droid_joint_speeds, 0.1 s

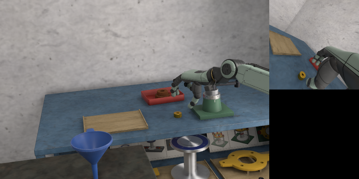R joints -29 -11 107 14 -33 -17, 503 288 78, 38 26 -89, 69 56 46, 62, tips 19 15 149, 31 97 150, 8 97 150, -13 48 79. Torso joints 780. Camera -846 583 584, 95 -7 -32, -10 -99 -6

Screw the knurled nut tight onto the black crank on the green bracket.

[-0.01, 0.01, -0.11, 0.14, 0.11, -0.16, 0.46, 0.000, 0.000, 0.000, 0.000, 0.000, 0.000, 0.000, 0.000, 0.000, 0.000, 0.000, 0.000, 0.000]
